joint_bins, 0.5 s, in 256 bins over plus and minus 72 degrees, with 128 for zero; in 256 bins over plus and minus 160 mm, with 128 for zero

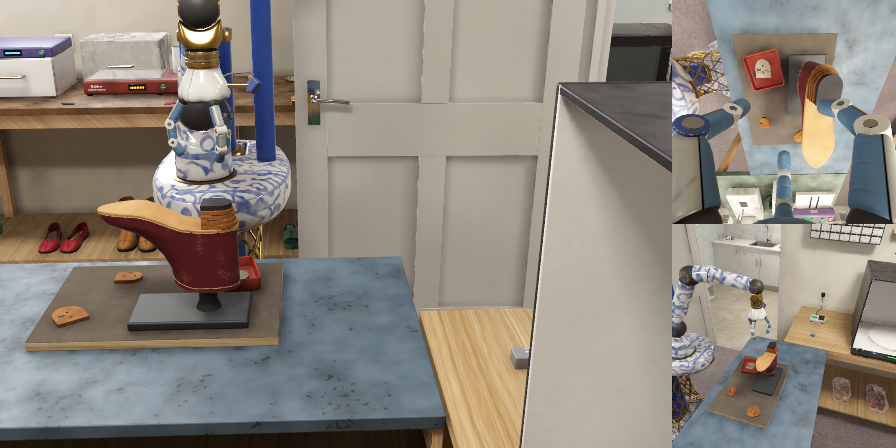R joints -16 19 -12 81 4 80 37, 527 63 322, 1 0 -100, 85 -53 1, 85, tips 0 -51 147, 43 25 147, -44 25 146. Torso joints 587. Base. Camera 1903 213 721, -93 6 -37, 6 100 0

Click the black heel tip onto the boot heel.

done
